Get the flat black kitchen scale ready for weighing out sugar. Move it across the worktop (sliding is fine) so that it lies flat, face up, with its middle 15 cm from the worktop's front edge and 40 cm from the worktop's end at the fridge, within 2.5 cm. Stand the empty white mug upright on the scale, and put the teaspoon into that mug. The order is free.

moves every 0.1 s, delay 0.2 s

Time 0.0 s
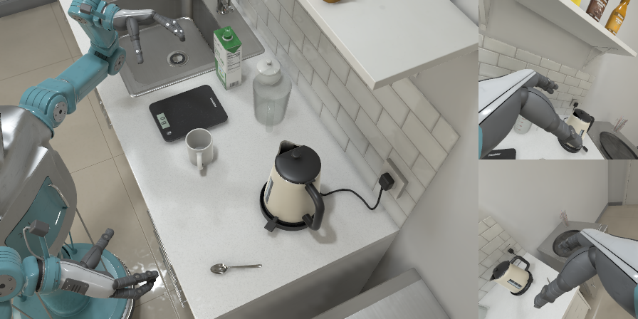C557 R451722337550550571573520435096t515488623i521606624m504606625e378747279 L453722472554535424416520450096t515512623i521394624m504394625e401779521

hold
R499496500e504502503 L499497500
R498488501e508499508 L498489501e507492496
R499481501e509493511 L498481501e511485494
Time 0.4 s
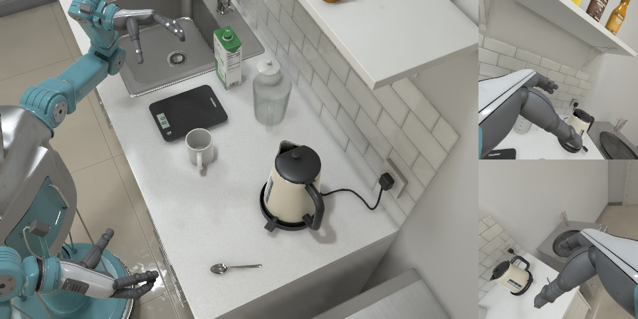C557 R451722337550550571573520435096t515488623i521606624m504606625e379747280 L453721472554535424416520450096t515512623i521394624m504394625e401779521

R500479501e508490512 L499478500e509481494
R501482500e508492512 L501481499e506483495
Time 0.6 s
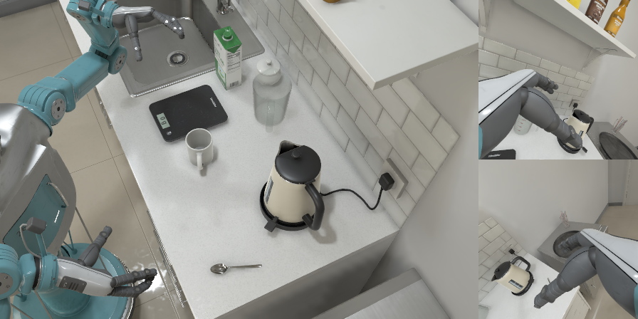C557 R450717337550550571573520435096t515488623i521606624m504606625e381746282 L453717473554535424416520450096t515512623i521394624m504394625e403775520

R502489499e508498511 L502488499e507489495
R502497499e508504508 L502497499e506497496
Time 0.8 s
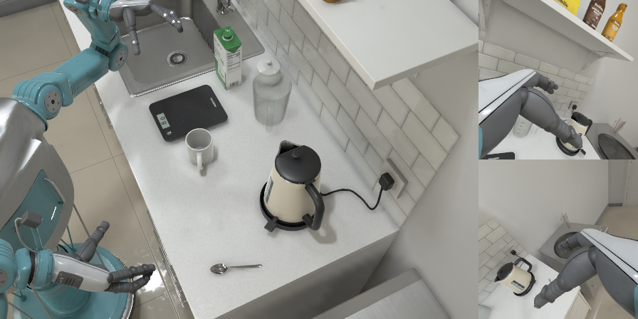C557 R450713337550550571573520435096t515488623i521606624m504606625e382744285 L453713472554535424416520450096t515512623i521394624m504394625e405771519

Re505504505 L502500500e504501498
hold
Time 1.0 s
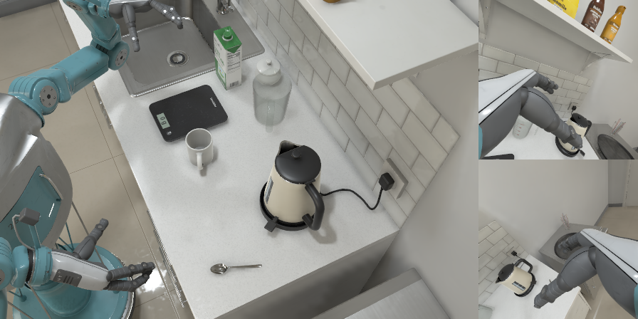C557 R450712337549550571573521435096t515488623i521606624m504606625e383744286 L453712472554536424416520450096t515512623i521394624m504394625e405770518

hold
hold
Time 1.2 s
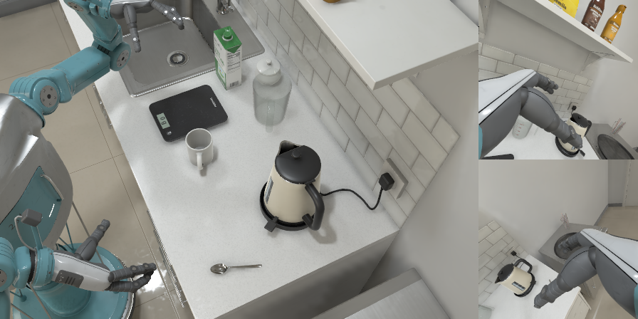C557 R451712337549550571573521435096t515488623i521606624m504606625e385745287 L453712472554536424416520450096t515512623i521394624m504394625e406770517

L502506501500500501500t500498500i500501500m500501500
L504514502501500502500t500494502i500504501m500502500
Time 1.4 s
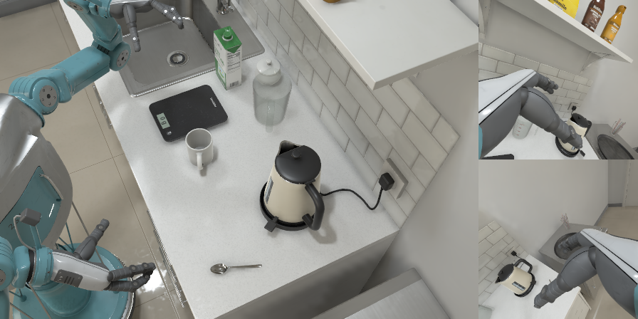C557 R451712337550550571573521435096t515488623i521606624m504606625e385745287 L453712472554536424416520450096t515512623i521394624m504394625e406770517

L507525505502500503500t500496501i500503501m500503500
L511534508502500504500t500501500i500499500m500501500
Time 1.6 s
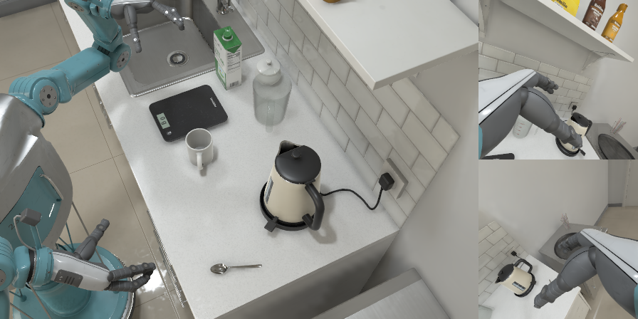C557 R451712337550550571573521435096t515488623i521606624m504606625e385745287 L454715473553537424416519450096t515510624i521396625m504395625e406773516

L514543510502499505500
L515549510502499506500i500499500
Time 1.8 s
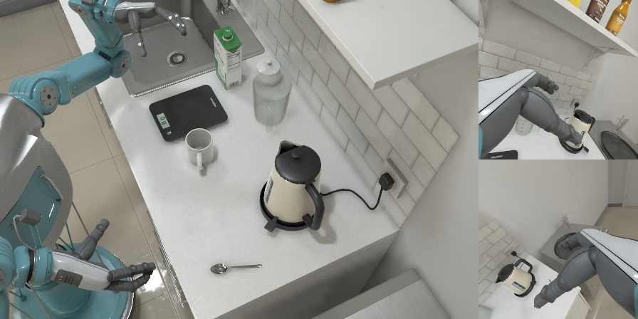C557 R451712337550550571573520435096t515488623i521606624m504606625e384745287 L456722474552539424415518450096t515508624i521397625m504396625e406779513

L515552509503499506500
R500500500 L514553508503499506500
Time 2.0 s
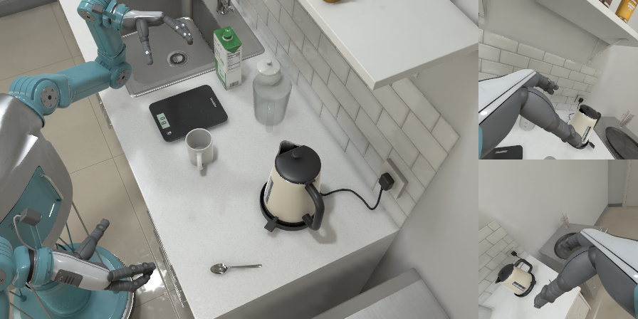C557 R451712337550550571573521435096t515488623i521606624m504606625e384745287 L459732477551542425415515450096t515510624i521396625m504396625e404788509

L511553505503500506500
L509553503503500506500
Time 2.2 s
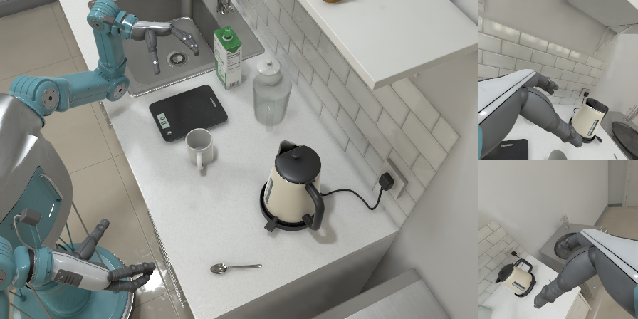C557 R451712337550550571573520435096t515488623i521606624m504606625e384745287 L462744478550546426414512450096t515510624i521396625m504396625e400796504

L507554501503499506500
L505555498502499506500
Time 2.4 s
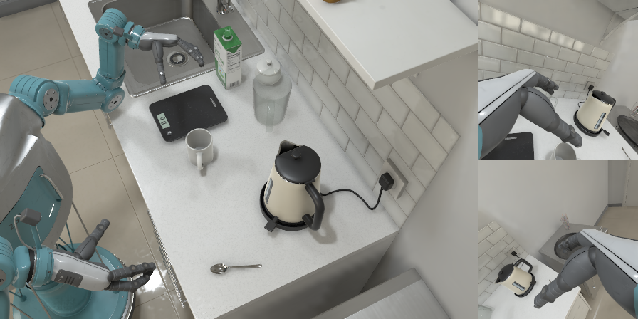C557 R451712337550550571573520435096t515488623i521606624m504606625e384745287 L464753479548549427414510450096t515510624i521396625m504396625e398800502

L502555495502499506500
L499553493503499506500
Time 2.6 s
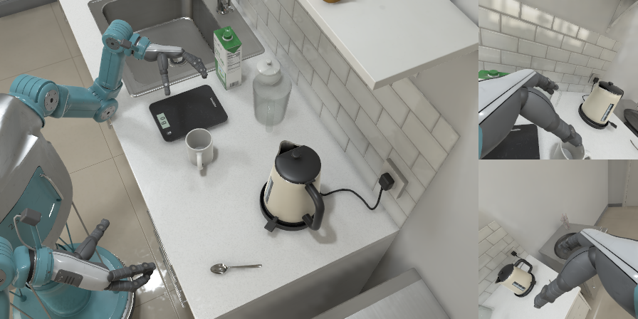C557 R451712337550550571573521435096t515488623i521606624m504606625e384745287 L465767479546553428414506450096t515510624i521396625m504396625e389809494

L497548492503499505500
L496542492502500504500
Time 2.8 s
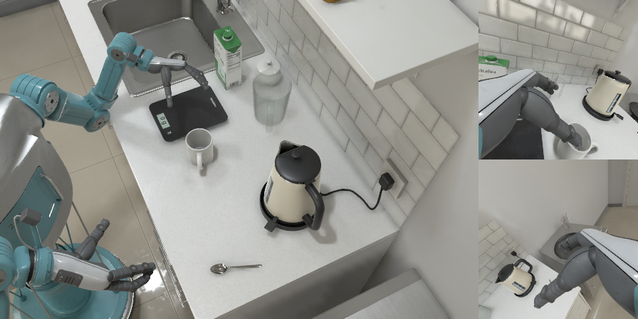C557 R451712337550550571573521435096t515488623i521606624m504606625e385745287 L465779477544556430414503449096t515510624i521396625m504396625e382814489

L497530494502500504500
L498519496
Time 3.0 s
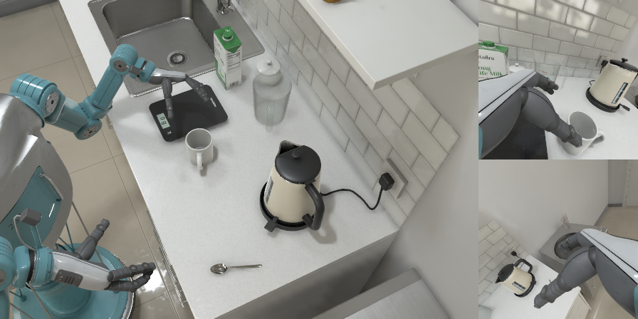C557 R451712337550550571573521435096t515488623i521606624m504606625e385745287 L464789476542558430414502449096t515510624i521396625m504396625e376816484

L499509498
hold
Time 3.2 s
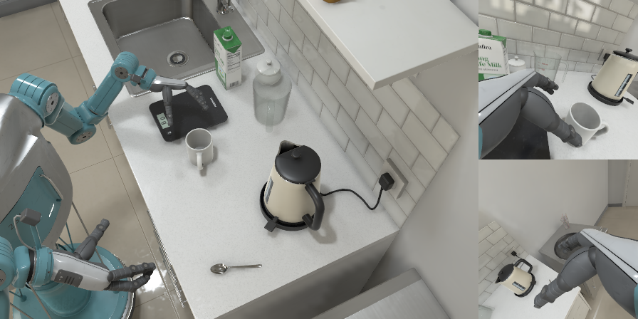C557 R451712337550550571573520435096t515488623i521606624m504606625e385745287 L464793475541560431414501449096t515510624i521396625m504396625e374817482

hold
hold
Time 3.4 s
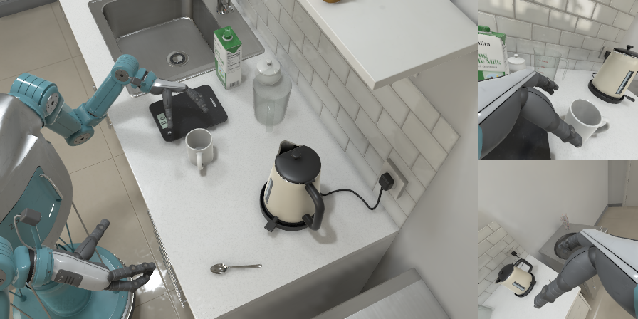C557 R451712337550550571573520435096t515488623i521606624m504606625e385745287 L464794475541560431414500449096t515510624i521396625m504396625e373817482

L502502497
L504506492
L507511487
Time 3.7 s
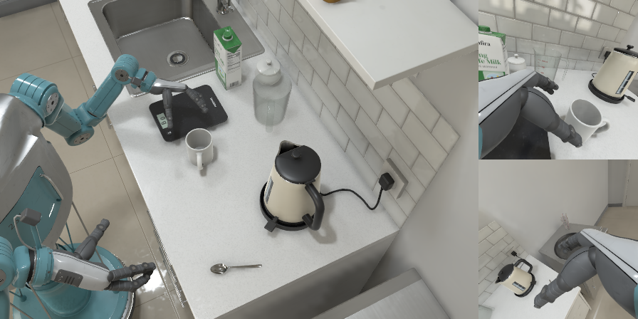C557 R451712337550550571573520435096t515488623i521606624m504606625e385745287 L464794475541560431414501449096t515510624i521396625m504396625e373817482

L510515482500500501500t500498501i500504501m500503500
L512518478t500497501m500501500
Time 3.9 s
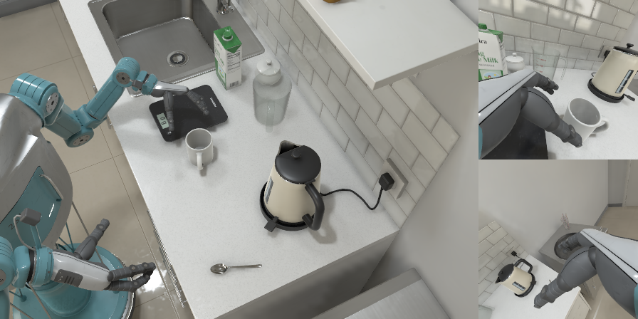C557 R451712337550550571573520435096t515488623i521606624m504606625e384745287 L465796472541560431414500449096t515510624i521396625m504396625e373818481

L513519477t500487503i500509502m500505500e495503494
L512518480t500498501i500501500m500501500e494501499
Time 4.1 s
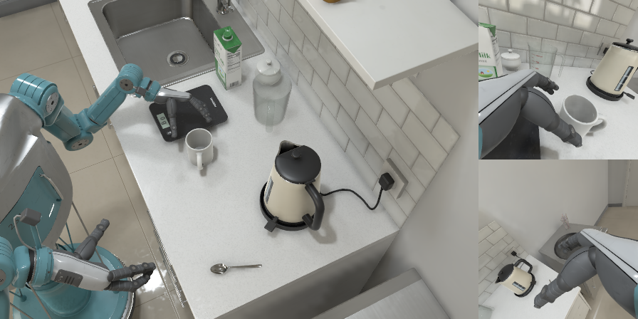C557 R451712337550550571573520435096t515488623i521606624m504606625e385745287 L468800467540560431414500449096t515509624i521399626m504397625e373819476

L509515484t500491502i500505501m500504500e495500501
L506510488t500504499i500497499m499500500e496499503
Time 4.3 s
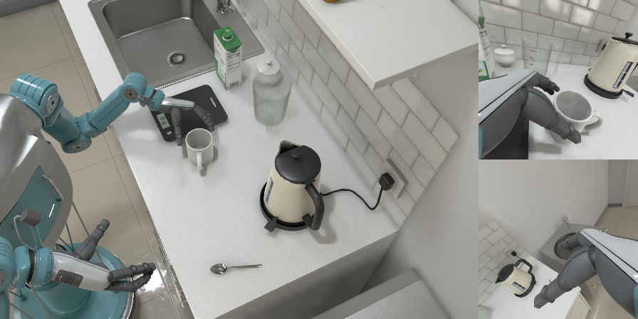C557 R451712337550550571573521435096t515488623i521606624m504606625e385745287 L470803463540561431414500449087t515503626i521403626m504399625e373820476

L504506493i500497499m500499500e497499505
L502503497t500506498m500499500e499499503
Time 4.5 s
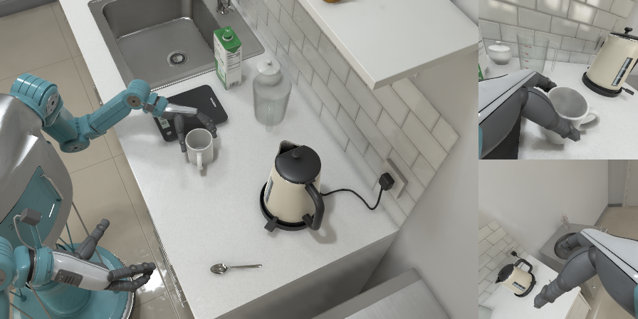C557 R451712337550550571573520435096t515488623i521606624m504606625e385745287 L472806460540560431414500449085t515502626i521404626m504401625e371819477

Lt500503499
hold
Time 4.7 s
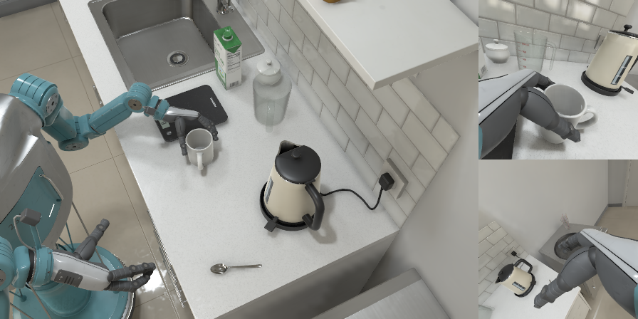C557 R451712337550550571573520435096t515488623i521606624m504606625e385745287 L473807459540560431414500449091t515506625i521400626m504399625e371819477

Lt500497500i500503500m500503500
Lt500492500i500508500m500508500
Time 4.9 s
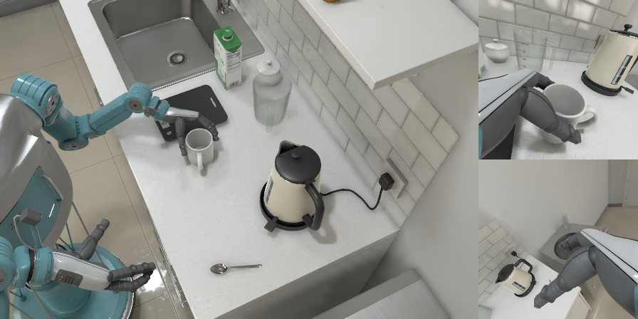C557 R451712337550550571573520435096t515488623i521606624m504606625e385745287 L473807459540560431414500449092t515507624i521400625m504400625e371819477

Lt500488500i500512500m500512500
Lt500489500i500511500m500512500
Lt500497500i500502500m500501500
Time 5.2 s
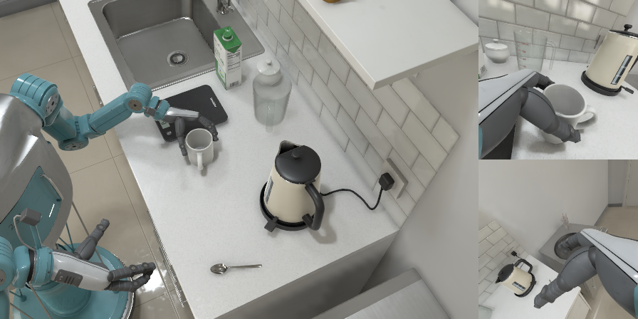C557 R451712337550550571573520435096t515488623i521606624m504606625e385745287 L473807459540560431414500449081t515501625i521406626m504405625e371819478

Lt500487501i500507501m500502500
Lt501474499i499514500m500506499
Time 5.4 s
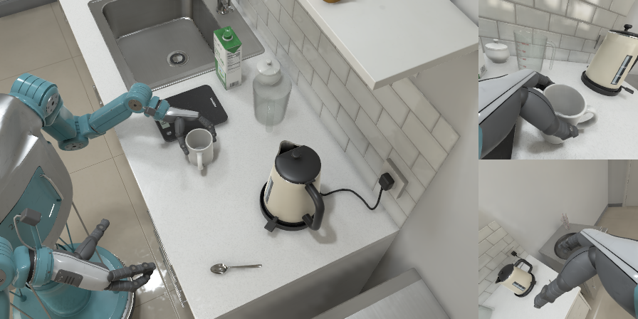C557 R451712337550550571573521435096t515488623i521606624m504606625e385745287 L473807459540560431414500449073t515498624i521410625m504410625e371819477

Lt502470498i499518500m500509499
Lt502470497i499520499m500511499
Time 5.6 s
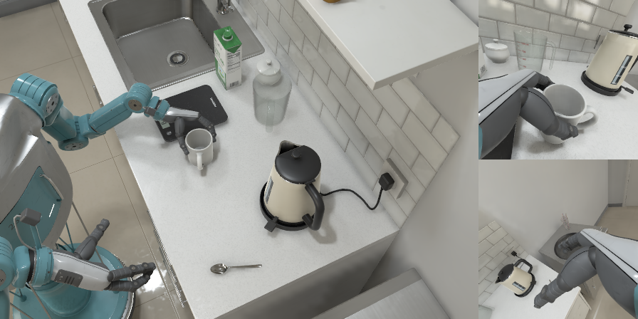C557 R451712337550550571573520435096t515488623i521606624m504606625e385745287 L472807459540560431414500449071t515496625i521410626m504409625e371819477

Li500521499
hold
Li500520499
hold
L500499500
L500495500
L500490500
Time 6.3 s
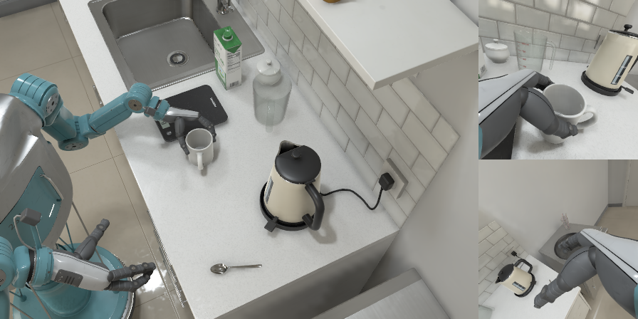C557 R451712337550550571573520435096t515488623i521606624m504606625e385745287 L472807459540560431414500449071t515496625i521410626m504410625e371819478

L500483504
L498479509
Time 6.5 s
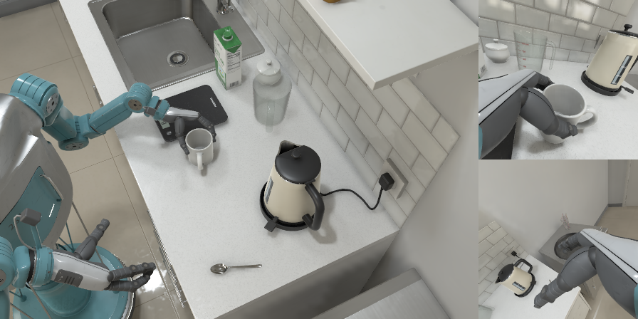C557 R451712337550550571573521435096t515488623i521606624m504606625e385745287 L472806459540561431414499449071t515496625i521410626m504410625e372819478

L496479522
L493484534
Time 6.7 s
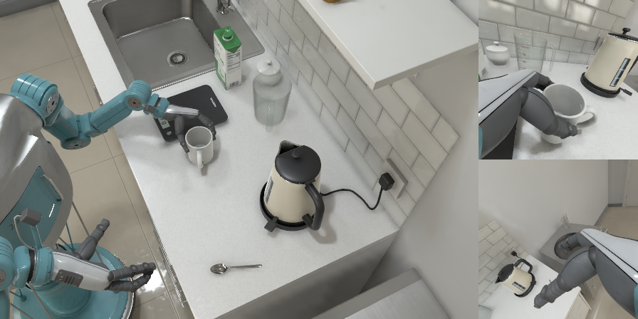C557 R451712337550550571573521435096t515488623i521606624m504606625e385745287 L473804460540560431414500449071t515496625i521410626m504410625e373819479

L491490545
L490494551
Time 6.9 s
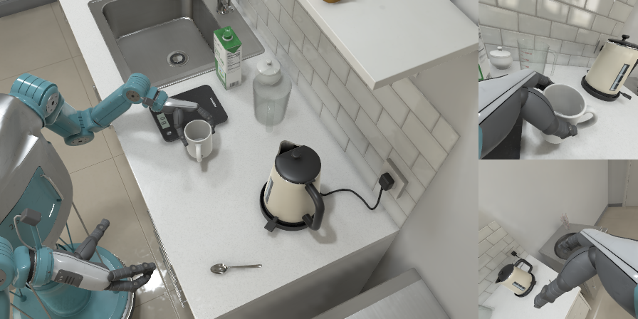C557 R451712337550550571573521435096t515488623i521606624m504606625e385745287 L471798466540560431414500449071t515496625i521410626m504410625e374816485

L489497554
L489498552500500499500
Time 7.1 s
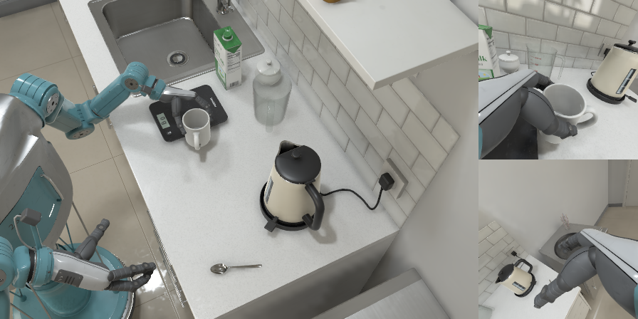C557 R451712337550550571573520435096t515488623i521606624m504606625e385745287 L469797476540560431414500449071t515496625i521410626m504410625e372814490

L491500543
L493504533
